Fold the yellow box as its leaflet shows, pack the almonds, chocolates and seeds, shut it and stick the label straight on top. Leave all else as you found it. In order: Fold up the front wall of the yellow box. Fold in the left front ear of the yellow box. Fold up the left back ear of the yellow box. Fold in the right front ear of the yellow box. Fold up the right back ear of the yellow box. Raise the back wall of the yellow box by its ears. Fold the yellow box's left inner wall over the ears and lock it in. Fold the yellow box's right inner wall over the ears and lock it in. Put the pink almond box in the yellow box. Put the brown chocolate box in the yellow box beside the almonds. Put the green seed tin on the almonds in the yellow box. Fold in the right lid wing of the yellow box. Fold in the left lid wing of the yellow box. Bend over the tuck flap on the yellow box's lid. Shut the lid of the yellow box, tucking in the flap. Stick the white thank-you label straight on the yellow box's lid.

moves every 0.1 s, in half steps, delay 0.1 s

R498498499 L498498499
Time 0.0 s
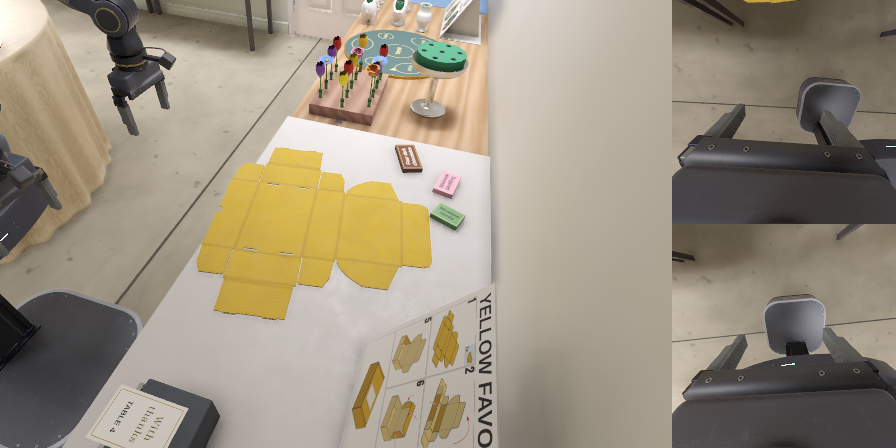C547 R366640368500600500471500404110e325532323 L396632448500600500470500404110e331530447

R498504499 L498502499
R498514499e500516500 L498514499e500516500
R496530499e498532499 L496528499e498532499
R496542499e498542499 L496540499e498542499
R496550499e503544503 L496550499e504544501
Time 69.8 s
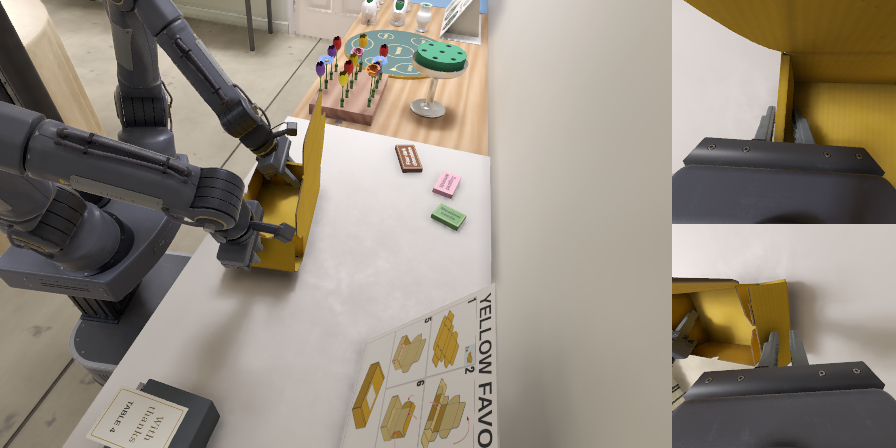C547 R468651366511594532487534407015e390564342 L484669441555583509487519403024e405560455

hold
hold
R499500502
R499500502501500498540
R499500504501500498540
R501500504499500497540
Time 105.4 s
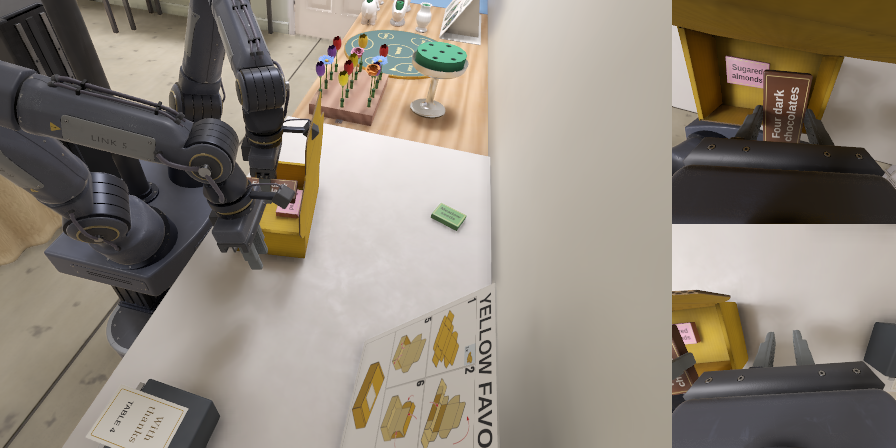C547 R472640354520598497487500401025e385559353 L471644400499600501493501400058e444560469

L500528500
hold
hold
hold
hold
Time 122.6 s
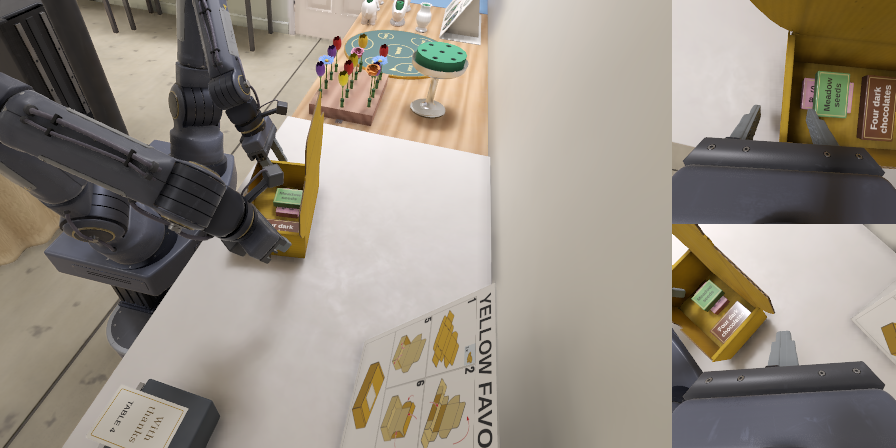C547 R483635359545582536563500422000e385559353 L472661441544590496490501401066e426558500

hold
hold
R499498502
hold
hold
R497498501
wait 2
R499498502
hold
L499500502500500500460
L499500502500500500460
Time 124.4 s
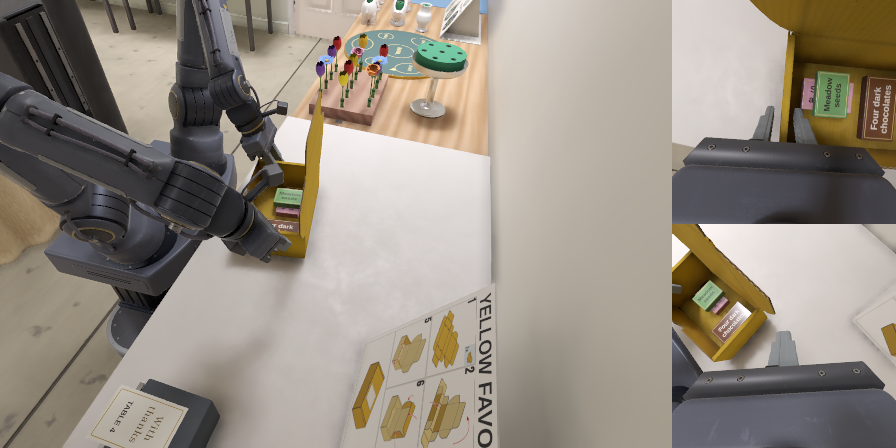C547 R483635359545582536563500422000e385559353 L472661441544590496490500401026e426558500

hold
hold
hold
hold
L500500500
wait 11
R510504508
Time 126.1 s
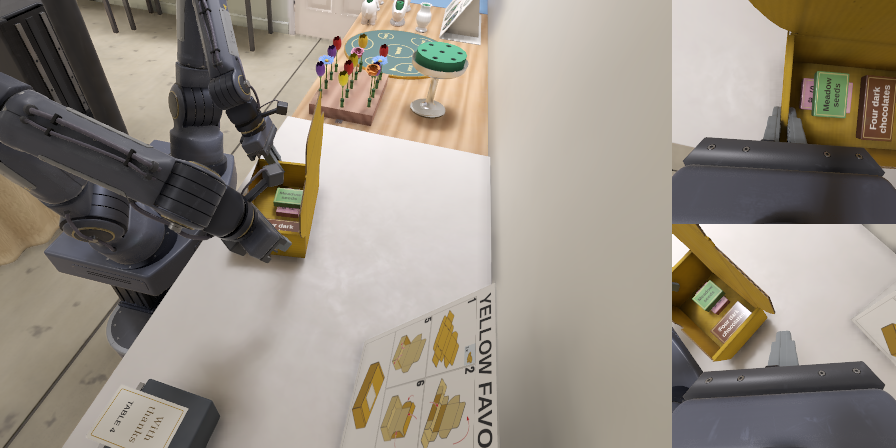C547 R483635359545582536563500422000e385559353 L472661441544590496490500401009e426558500

R524508517
R539512527
R542514530
R526512535500504500500
R500506534500512500500
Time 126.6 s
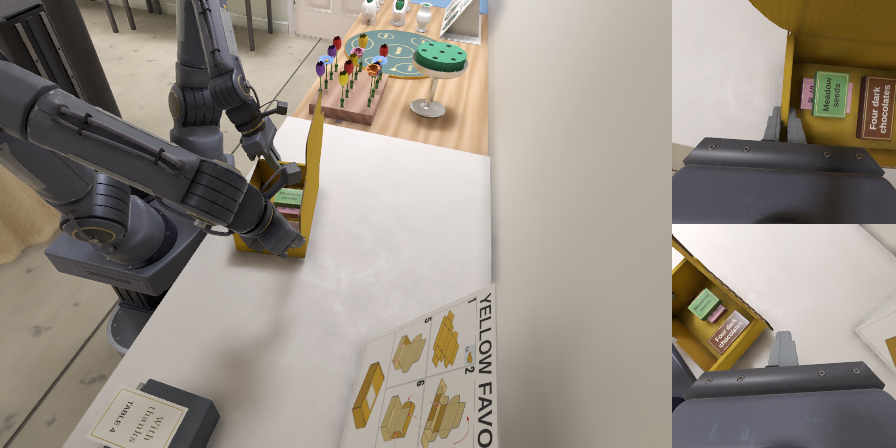C547 R490638364545582536563500422000e393558355 L472661441544590496490500401009e426558500

R476502525500528500500
R460502522500540500500
R455502524500546500500
R457502529500546500500
R463502531500544500500
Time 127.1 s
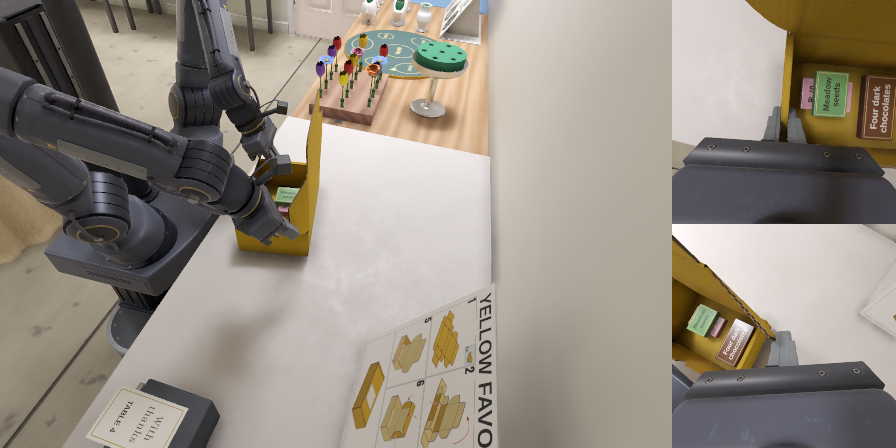C547 R485639369552582522539500408000e383559353 L472661442544590497492501400009e426558500

R469502533500544500500
R474502537500542500500
R479500541500540500500
R485496546501534498500
R493492549501524498500
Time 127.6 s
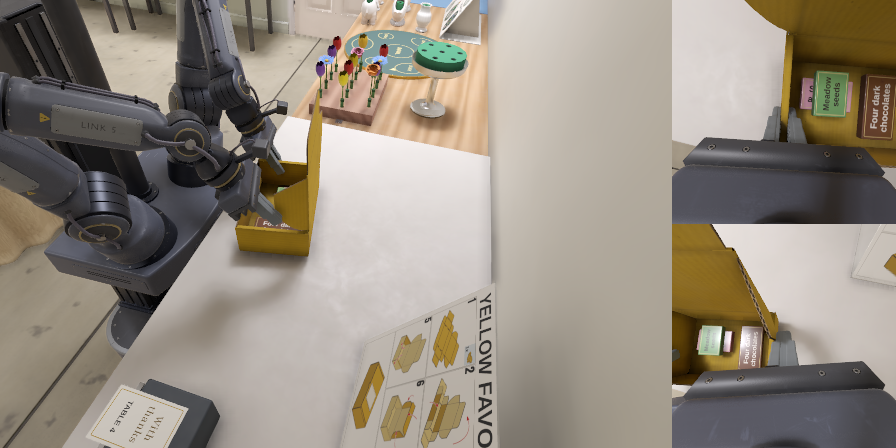C547 R477639378557582501502500400000e377561351 L472661442544590497491501400009e426558499

R506492549499512496500
R518494549500506494500
R530496541501502492500
R541496534499500491500
R547498524499498491500
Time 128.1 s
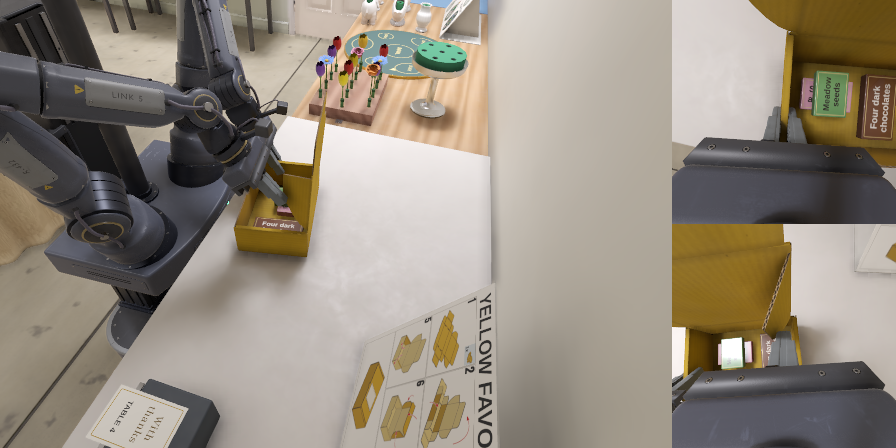C547 R480638390560580493489500401000e386559354 L472661441544590496490501400009e426558500

R550500514500498489500
R545502506499500491500
R533504502498500493500
R521502501499500496500
hold
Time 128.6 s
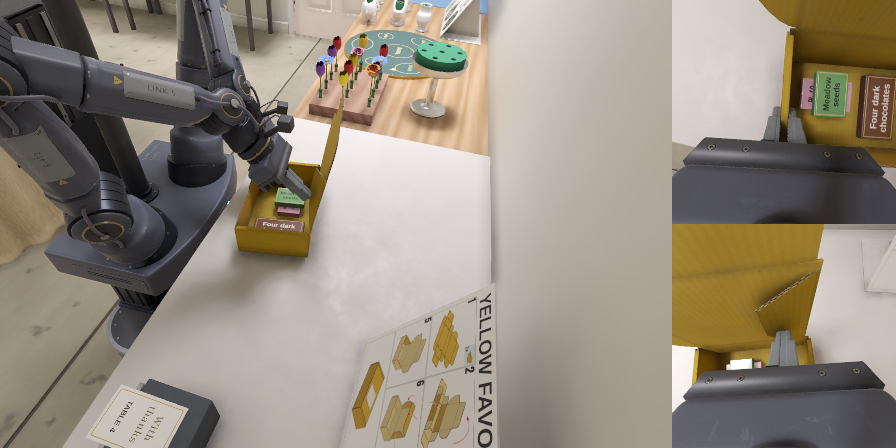C547 R492638394566575493490500401000e397557359 L472661441544590496491500400009e426558499

hold
hold
hold
R479494499500498500500
R460490494499496502500
R444488479501496509500
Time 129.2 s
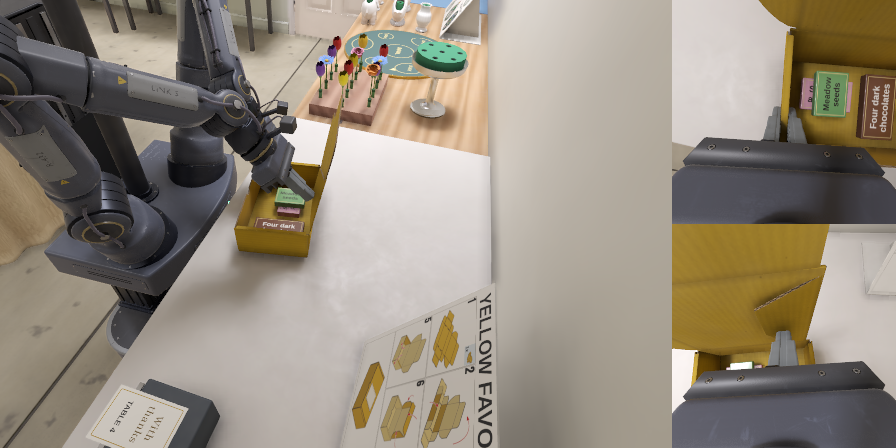C547 R492638394566575493490500401000e396557359 L472661441544590496490500400009e426558500

R437490464503498516500
R436492453502500518500
R443492447500500517500
R450494456501500515500
R456496469500500511500
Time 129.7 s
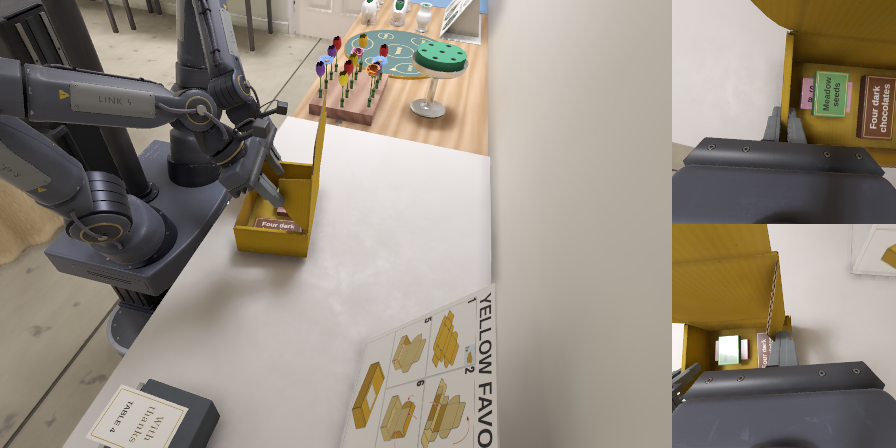C547 R477636384557582495492500400000e379560351 L472661441544590496490500401009e426558500

R472498483500500506500
R491498495
hold
hold
hold
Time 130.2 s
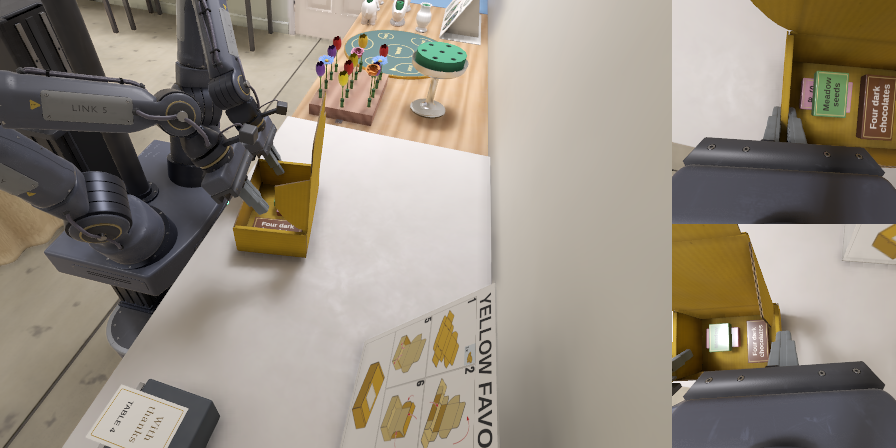C547 R471635380553585496492500400000e373562349 L472661441544590496490500401009e426558500

hold
hold
R498498499
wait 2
R500500500
hold
R490510505501502503530 L498500499500500500513
R470526512502502507500
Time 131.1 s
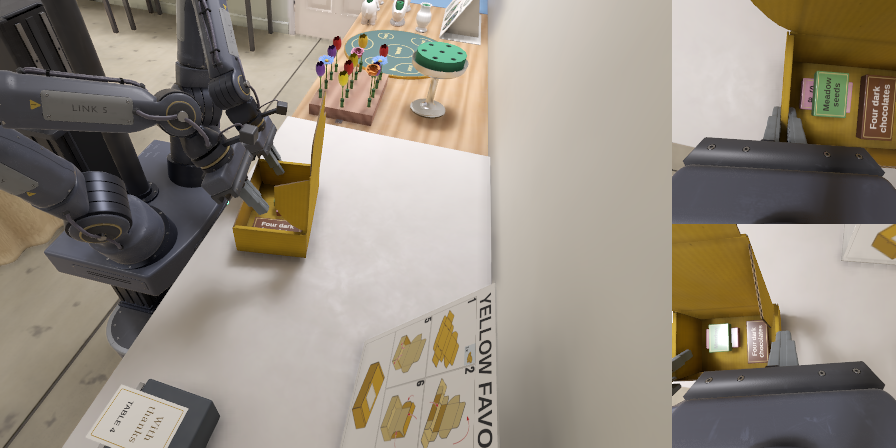C547 R471635380553585496492500400000e373562349 L472661441544590496490500401009e426558500

R454542521500502511500
R444552526502502513500
R453552523502500513500 L495490502
R481536512 L484470503
R501526504 L475450504
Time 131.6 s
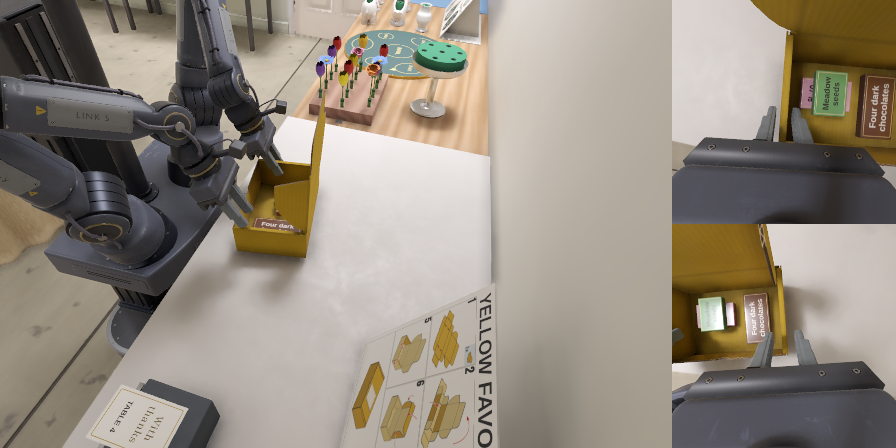C547 R460647385544590496491500400030e374562349 L471660441544590496490500401022e426558500

R506522500 L471440504
R509520499 L487444512500506500500
R509518499 L515454523497522497500
R511520500 L538464535496534494500
R509520499 L553470541496542492500
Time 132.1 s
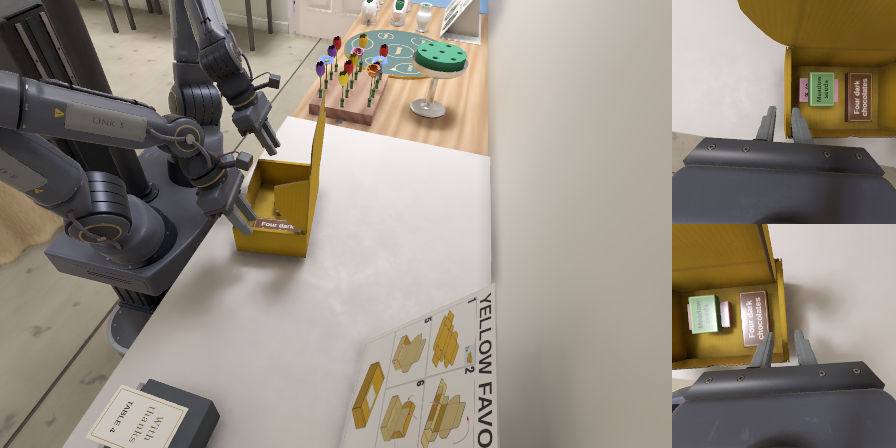C547 R462653385544590496491500400030e379560352 L470646445545589490479499402022e415562514

R509520499 L563472544496548492500
R509518499 L563474544497550490500
R509520499 L563472544495550490500
R509520499 L563472544496548488500e502518529
R509518499 L557476542498544489500
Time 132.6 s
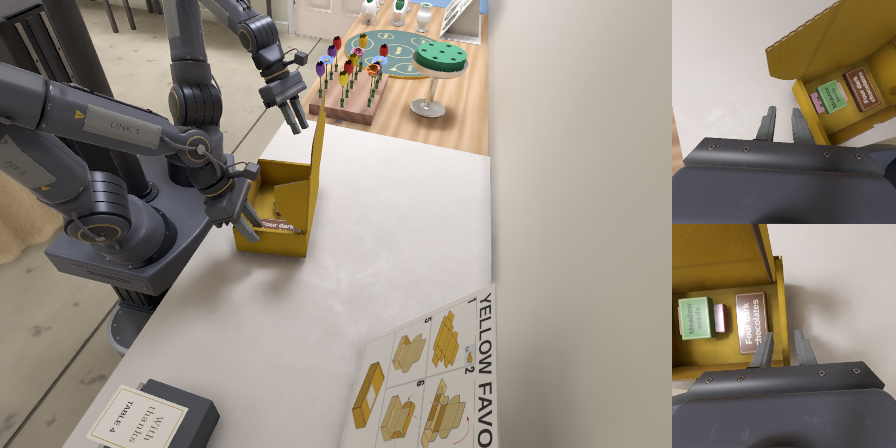C547 R465658385544590496491500400030e386559354 L486639457542585467441498420022e405568525

R507514498 L546480536499538491500
R503510499 L530488524499526496500
R500504500 L513494511499512497500
L501498503
hold
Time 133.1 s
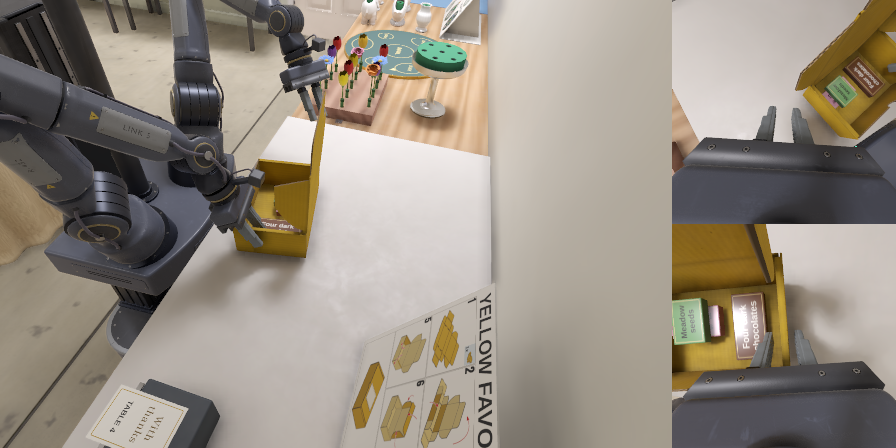C547 R466661385544590496491500400030e390558355 L495635463537582455423500436022e408570529

hold
hold
hold
L499498497
hold
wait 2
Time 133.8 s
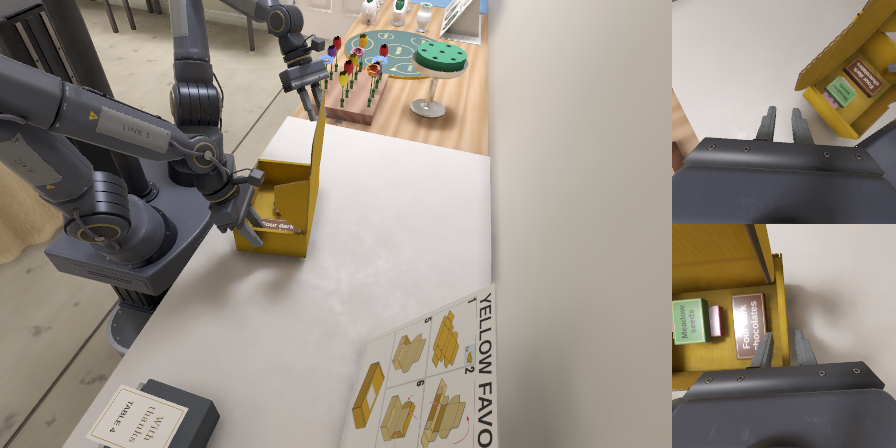C547 R466661385544590496491500400030e390558355 L495635463537582456423500436022e408570529

R498500499500500500470 L498498499500500500478
R499500497
hold
hold
R500498500
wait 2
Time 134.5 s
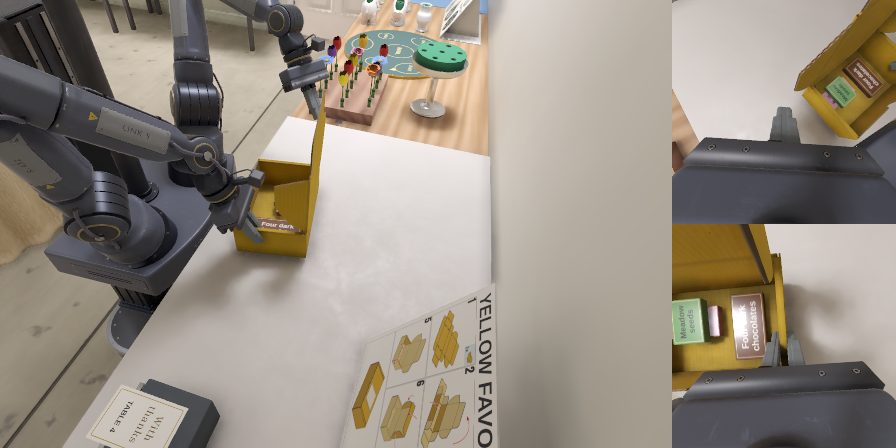C547 R467661384544590496491500400009e390558355 L495635463537582456423500436000e408570529

hold
R498498499
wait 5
L509504488
L519508477
L529512466
L532514460
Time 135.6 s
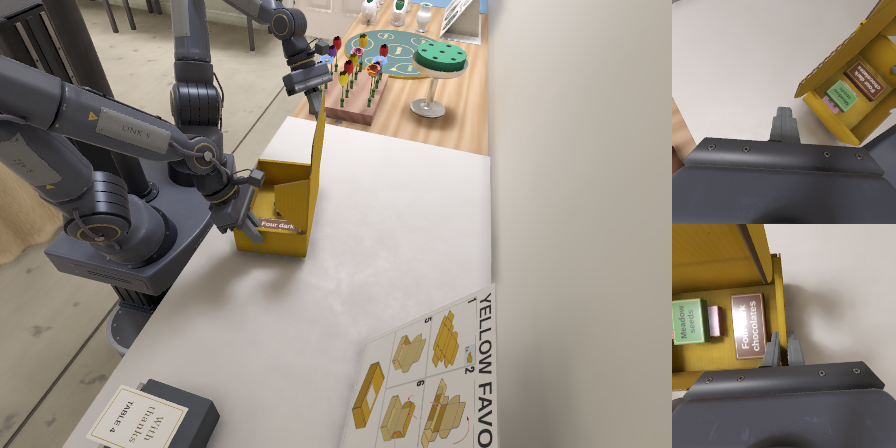C547 R467661384544590496491500400009e390558355 L498637460537582455423500436000e411568526

L517512459502494501500
L495506468502486501500
R498498499 L471502481500474500500
L455500488500462500500
L449500488500452500500
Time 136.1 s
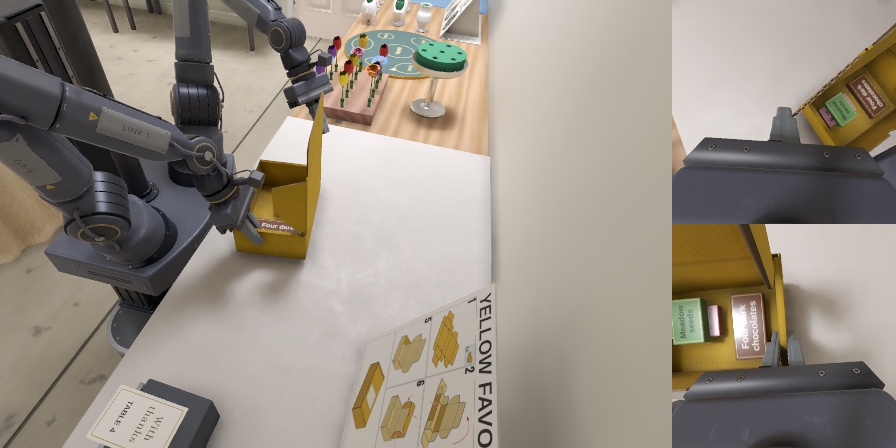C547 R466661384543590495489500401009e390558355 L498639452542582462433500426000e415564518

L451500482500450500500
L458500476501450498500
L462500471501452498500
L466500466498456499500
L473498463498462499500
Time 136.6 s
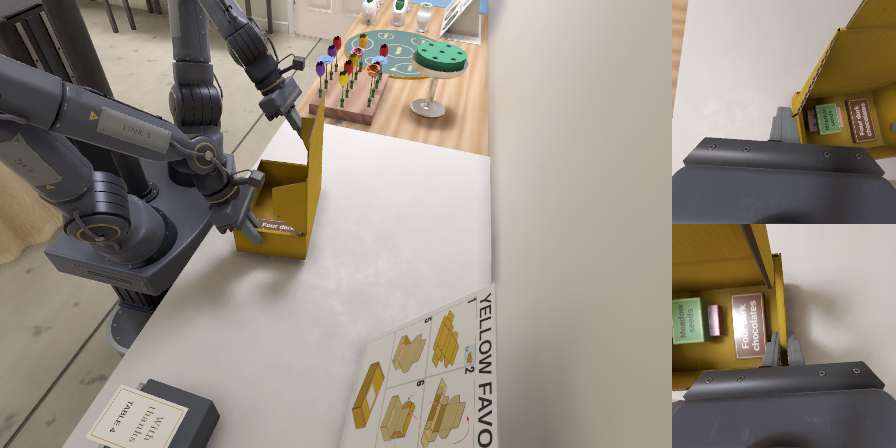C547 R466661384543590495489500401009e390558355 L486639446555582486475500403000e414563516

L480494456500470500500
L486492450501480498500
L499494451499490496500
L513494452498498493500
L527496457499500491500
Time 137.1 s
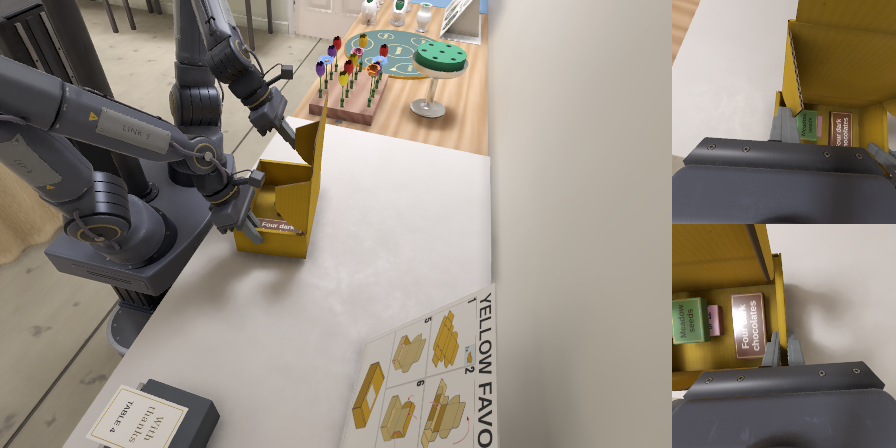C547 R467661384544590496490500401009e390558355 L484638435558581495491501400000e422559505

L535498462498500489500
L543502471498500489500
L546504480499502491500
L538504488498500493500
L530504494500500494500
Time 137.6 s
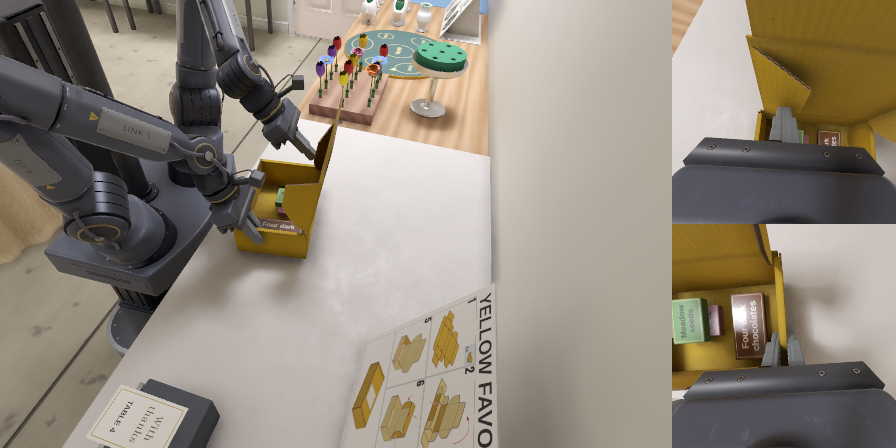C547 R467661384544590496489500401009e390558355 L494638427565576494490500400000e428557494

L516502497
hold
hold
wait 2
L486494503498502499500
L471490509
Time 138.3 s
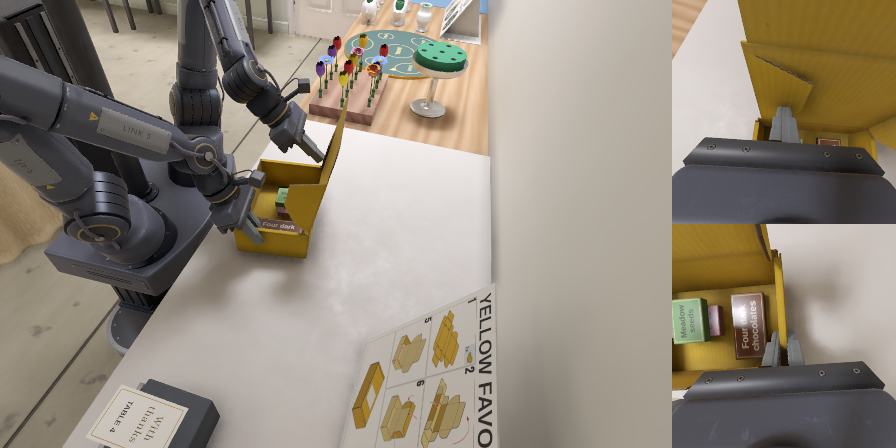C547 R467661384544590496490500401009e390558355 L497639426566574494490501400000e430557491

L456488520501502504500
L450490531502502511500
L454492543502502513500
L460492551501500515500
L461492554501500515500
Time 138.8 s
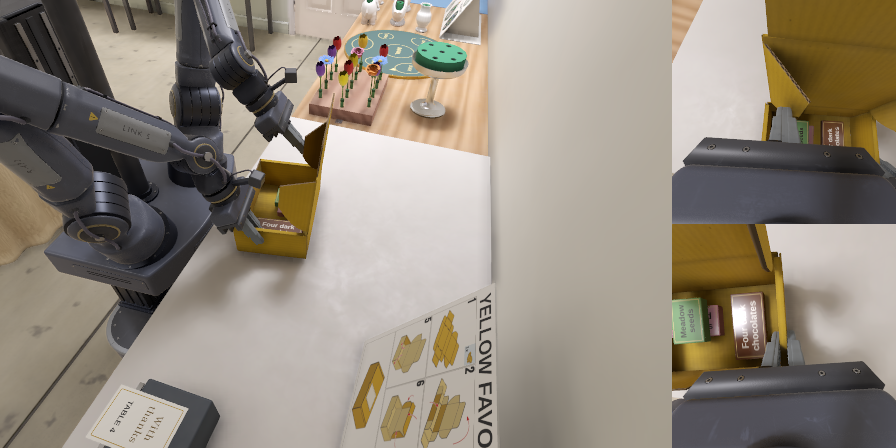C547 R467661384544590496490500401009e390558355 L486636434561579493488500401000e422559505

L462492550502500513500
L466494541503500510500
L472496530502500507500
L484496515
hold
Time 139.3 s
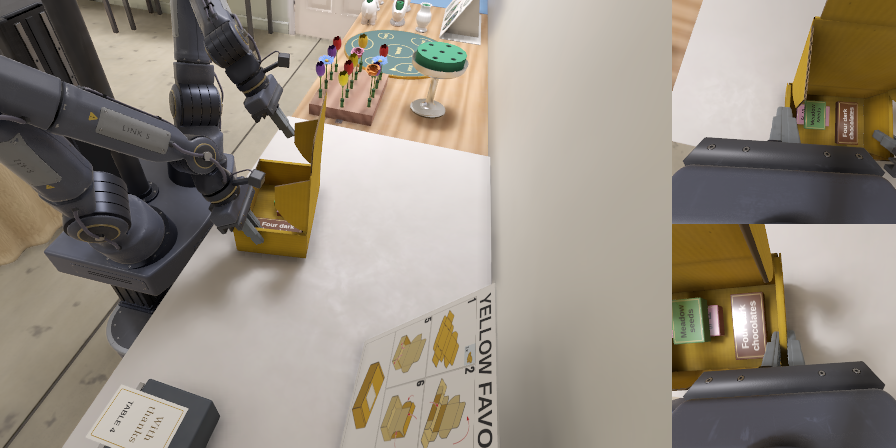C547 R467661384544590496490500400009e390558355 L478635444553584494488500401000e415562515

L498498499
hold
hold
L500496500502502501500
L501490498506506500500
L499478496511514500500
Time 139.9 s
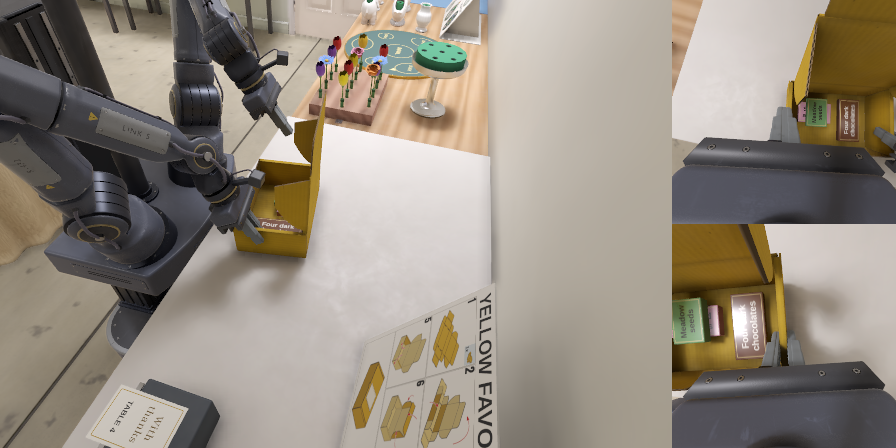C547 R467661384544590496490500400009e390558355 L478634444553585494487501401000e415562516

L498468493517522500500
L496456492522530499500
L493450489525536501500
L489444490526540503500
L483440487530546505500e497496490
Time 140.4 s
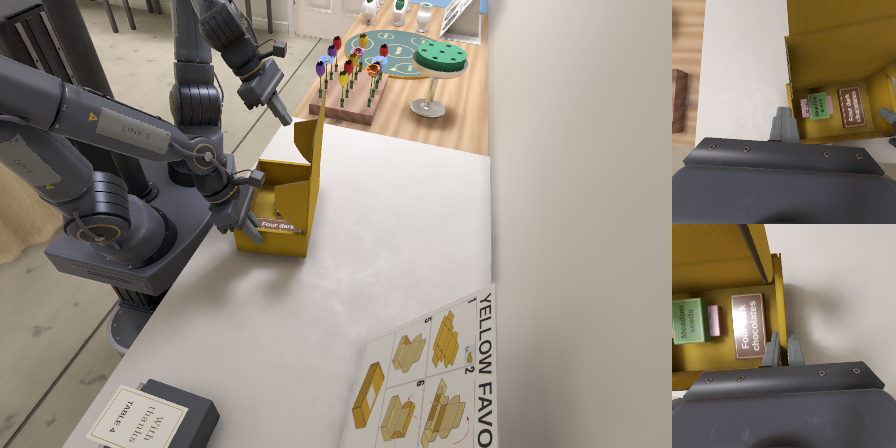C547 R467661384544590496490500400009e390558355 L477625443551586496466516407000e416562515

L479440488530550505500e495496490
L477442487528550506500e499496491
L474444488525550507500e502498494
L474450490523548506500e502498494
L475456493519542505500e502498494
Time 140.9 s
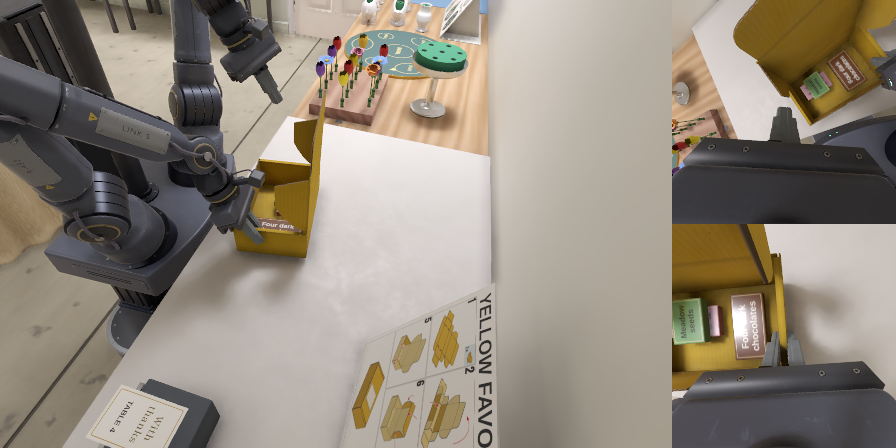C547 R467661384544590496491500400009e390558355 L472610439545589497429534438000e415561513

L479466494515534506500e501498496
L482474496511528504500
L488484498508516503500
hold
L497498501500502500500
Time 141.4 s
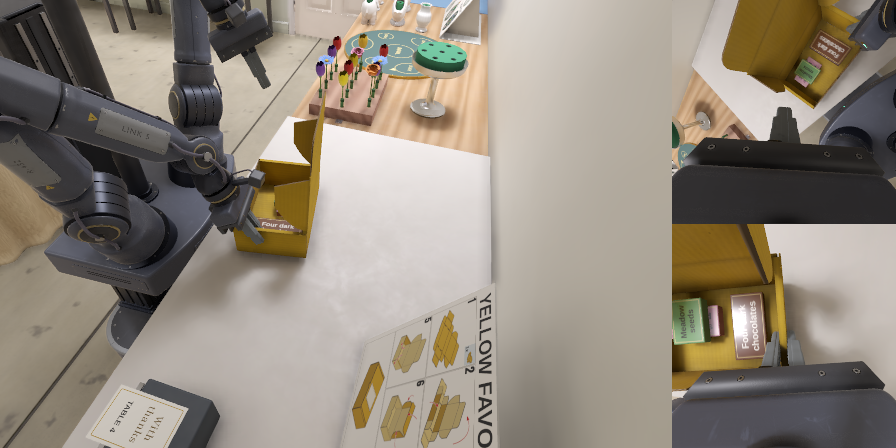C547 R467661384544590496491500400009e390558355 L467601438540591496414537465000e416561512

L499500502
hold
hold
hold
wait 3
L522492487504506499540
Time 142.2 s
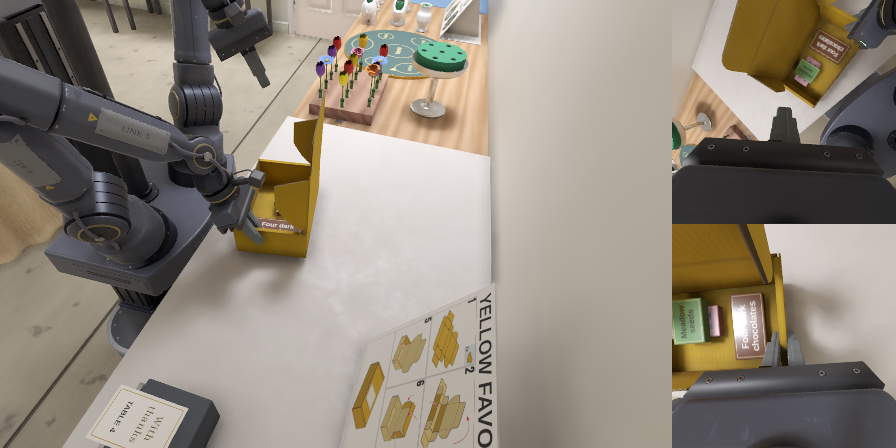C547 R467661384544590496491500400009e390558355 L467601438540591496413537466000e416561512

L549482471506514500540
L572476456510520502540
L582472451510524502540
L586472446511526504536
L581478447511528504500
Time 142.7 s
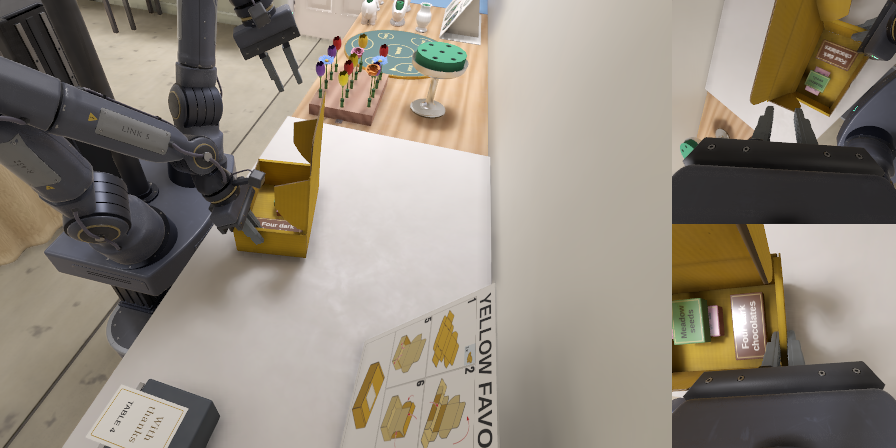C547 R467661384544590496491500400009e390558355 L483596428538592496409537483036e426558501

L565496449512532509500
L552512457513534511500
L529534472509522510500
L510546489503510503500
L501546498
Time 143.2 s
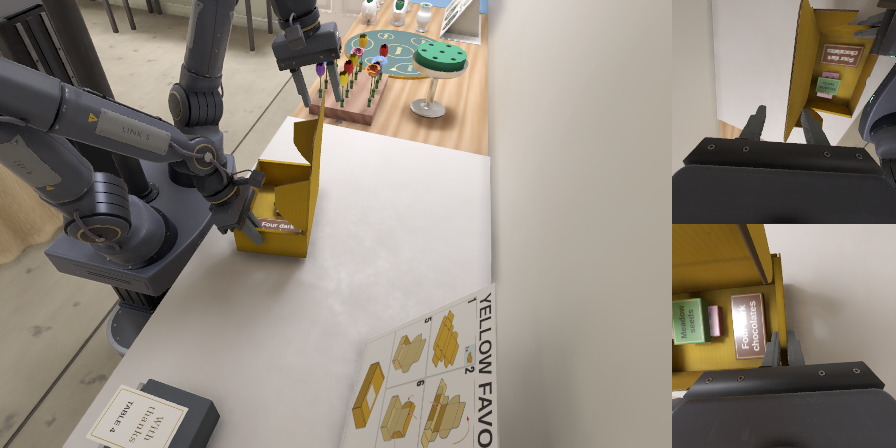C547 R467661384544590496491500400009e390558355 L498599417529596498405529509050e441559485

L499538502
L499520502
hold
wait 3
L496500501500500500460
L491500501499500502460
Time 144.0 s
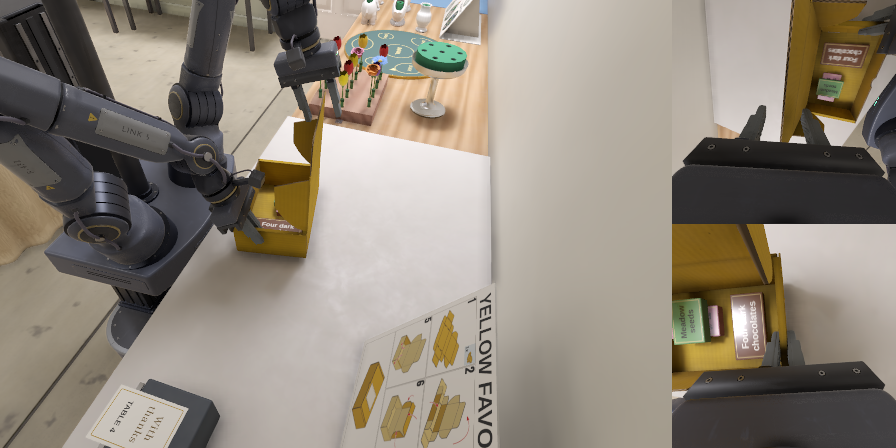C547 R467661384544590496491500400009e390558355 L498606417530595497405530510050e441559486

L486500503499500502460
L484498503501498503500
L484498503501498503460
L487500502
hold
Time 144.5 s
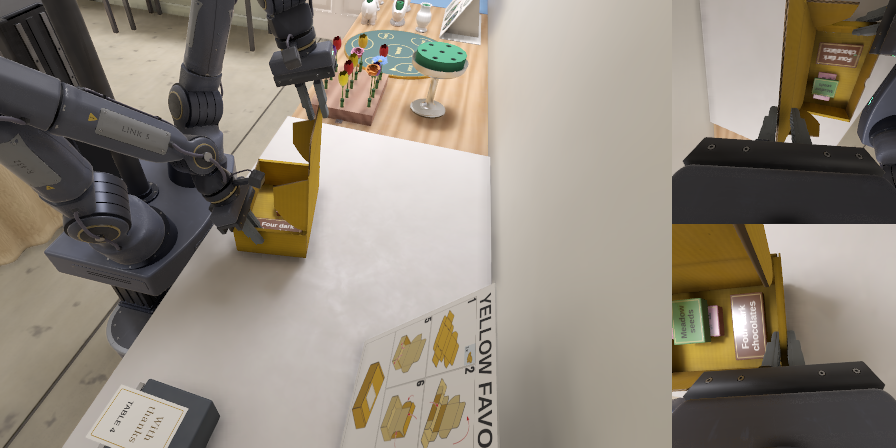C547 R467661384544590496491500400009e390558355 L495606418528596498404528509011e440559487

hold
hold
hold
hold
hold
hold
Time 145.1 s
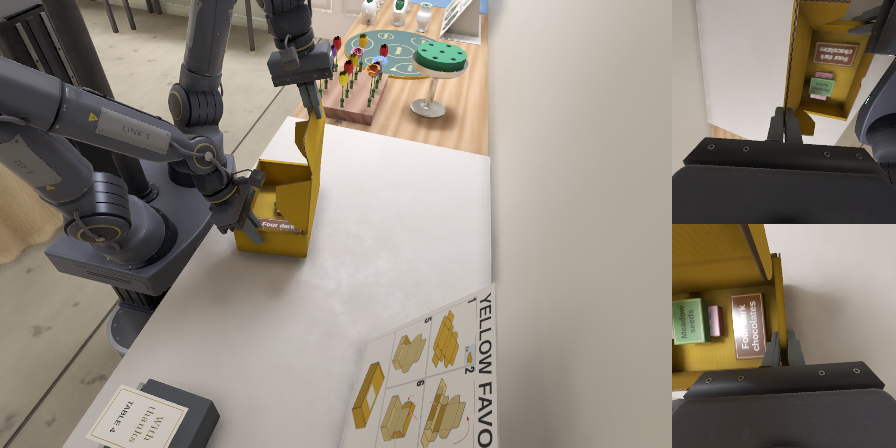C547 R467661384544590496490500400009e390558355 L494606418526596498404527509002e440559487

L499500502498500487500
L499502502497500473500
L499506502497500463500
L502510501496500458500
L506512502494500457500
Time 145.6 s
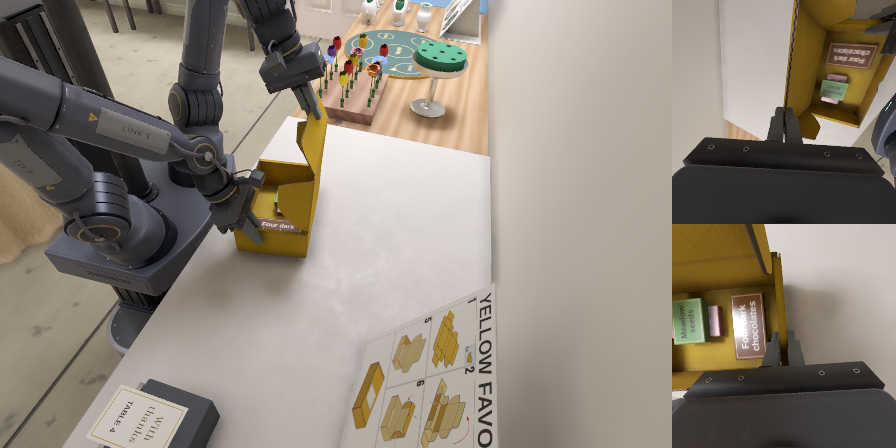C547 R467661384544590496490500400009e390558355 L494607418544590496411544509002e436558490

L510516502495500456500
L515520501495498456500
L521524501497498456500
L525528501497500461500
L530532500498498459500
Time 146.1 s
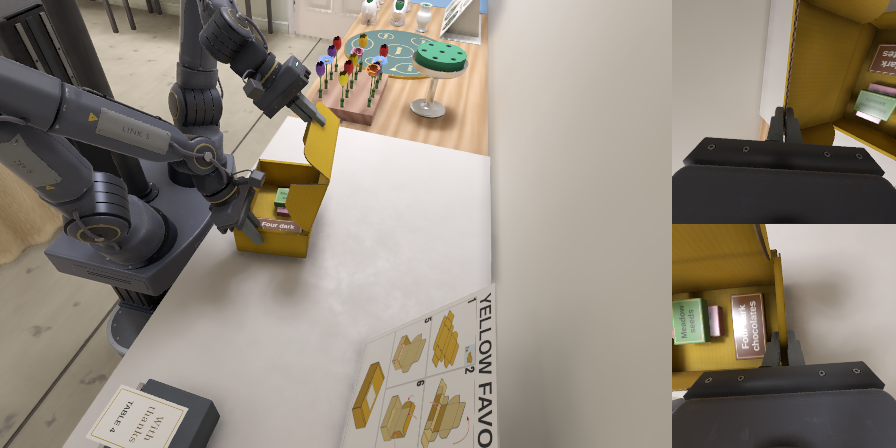C547 R467661384544590496490500400009e390558355 L498611417576565493436576506002e430557495

L533540502498498459500
L536544500497498461500
L538550501499498463500
L538554501498498465500
L535558502497498467500
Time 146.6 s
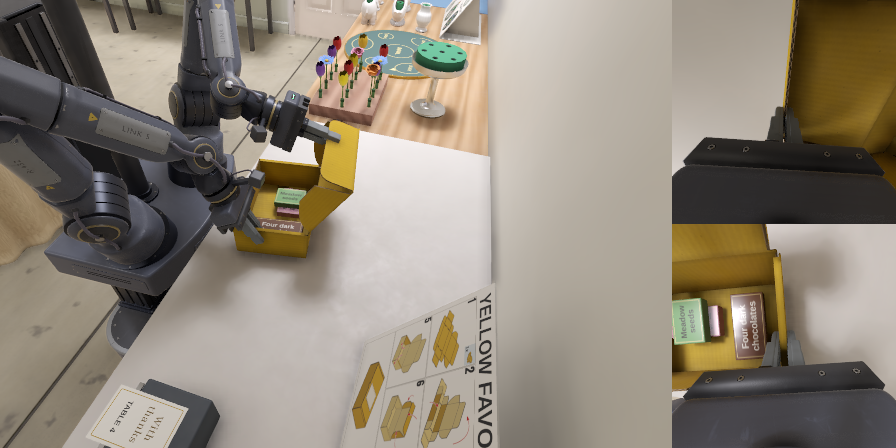C547 R467661384544590496490500400009e390558355 L507621416595529491471596503002e436557486

L532556501498498471500
L518538502500500483500
L503516503
hold
hold
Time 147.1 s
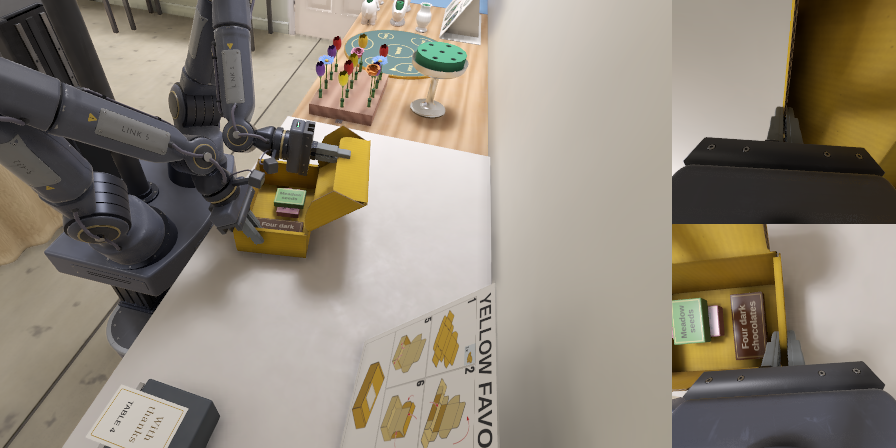C547 R466661384544590496491500400009e390558355 L513629416599511491489599501002e447562470

L497502503
L490496505502500507500
L472474507503498516500
L455454507503498527500
L442446508502500530500
L435450508502500529500
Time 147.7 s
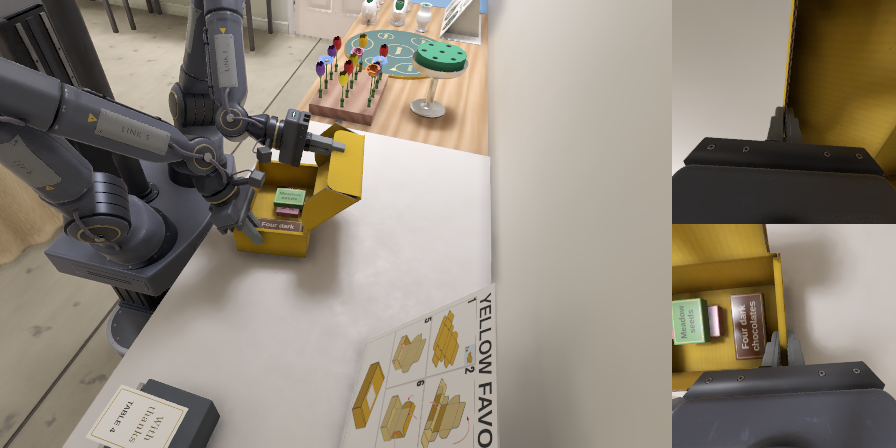C547 R467661384544590496491500400009e390558355 L508624417597521492479598502002e440558479

L429458508502500524500
L424464509501500520500
L431476509501502515500
L447486506501500509500
L467494503
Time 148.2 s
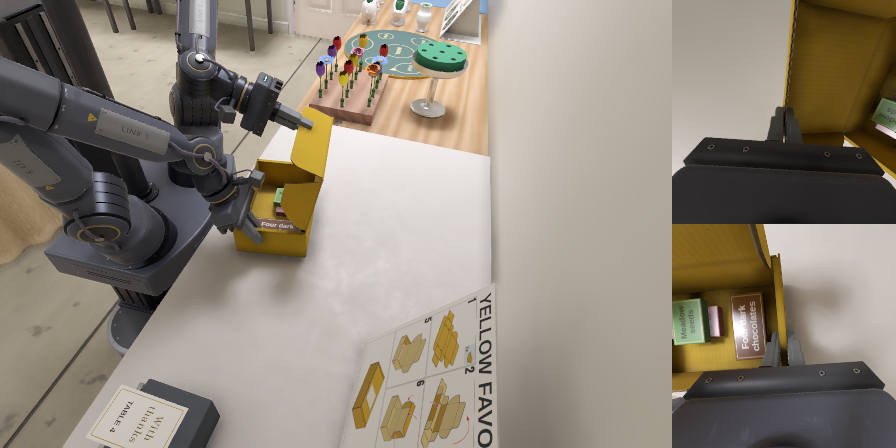C547 R466661384544590496491500400009e390558355 L489613418591541492459591504002e428557495

L487498502
hold
hold
R500498500500502500513 L499498502500502500540
L499498502500502500540
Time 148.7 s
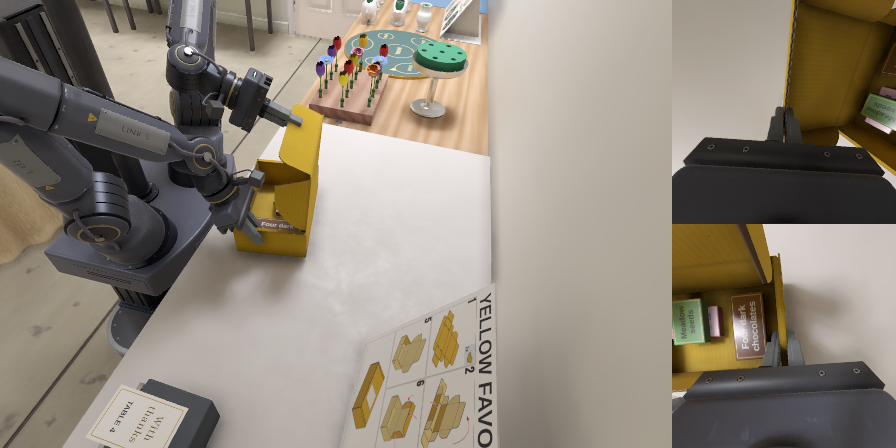C547 R467661384544590496491500400009e390558355 L486612419590542492458591504002e427557495

L497500501500500500540
L497500501500500500540
L498498499500500500540
hold
hold
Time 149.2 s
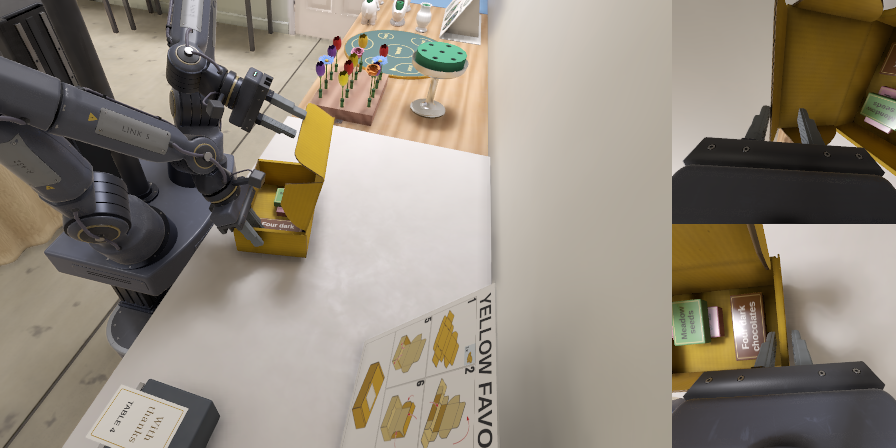C547 R467661384544590496490500400022e390558355 L486612419590542492458591504048e427557495

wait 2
L499500502
R493490502 L493494502502500507500
R487474502 L482482504501500520500
R480460503 L473468503503500533500
R475450504 L475460504504500542500
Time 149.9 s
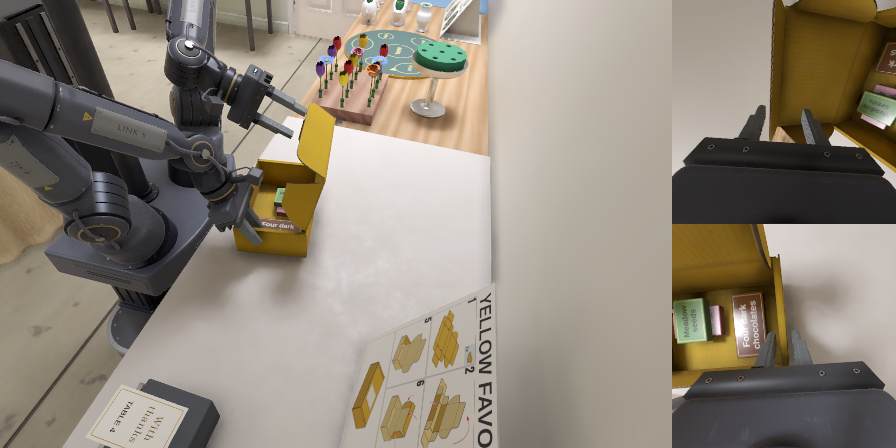C547 R466659384544590496490500400022e387559354 L485611419588548492453588504052e426557497

R478448496504498501500 L487458502504500548500
R490454488509498503500 L502458501505500551500
R505468474521498508500 L513460498506500549500
R523480460534498512500 L522468497504500546500
R527490457541498515500 L531484496503500539500
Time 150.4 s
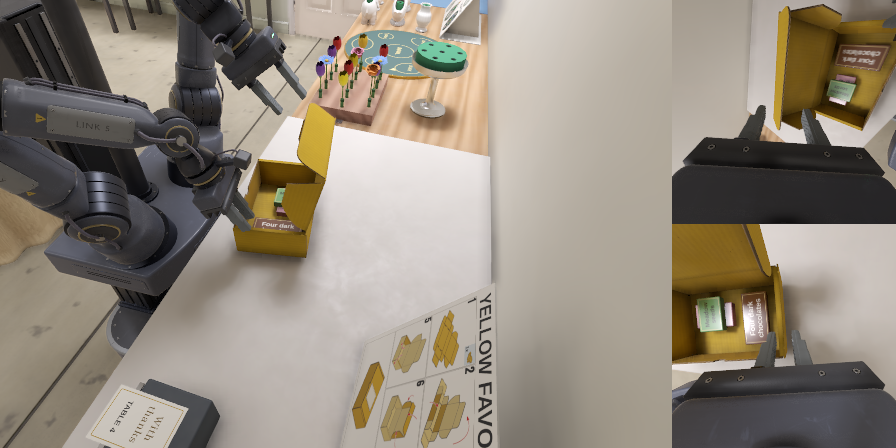C547 R463647381540591507491511401022e373562350 L483599419556583495418556508052e429557495

R518496468544496514500 L539504497503500533500
R497502497542494513500 L544520497503500527500
R475508521542492513500 L546526498502500524500
R466510534536492511500 L541524498501500520500
R466510534531494509500 L535520498503500516500
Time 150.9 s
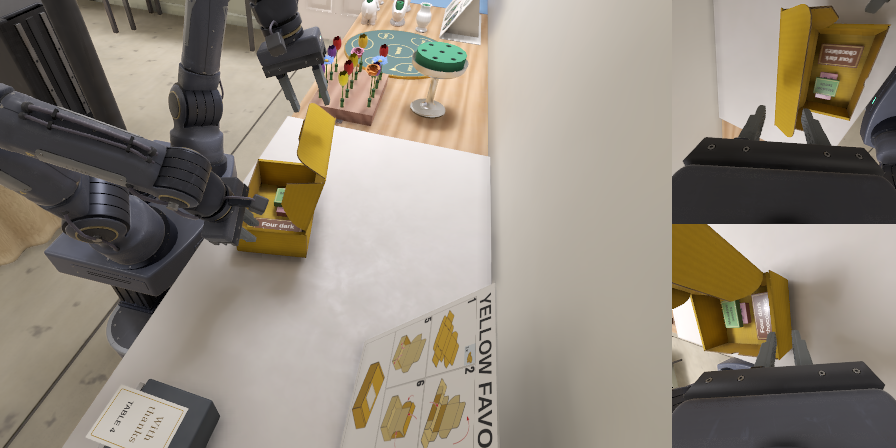C547 R464647377528587540492544410022e378560352 L493601418533594497406533509052e437558488

R477506523521496506500 L522512499500500511500
L510504502
hold
L497498501
hold
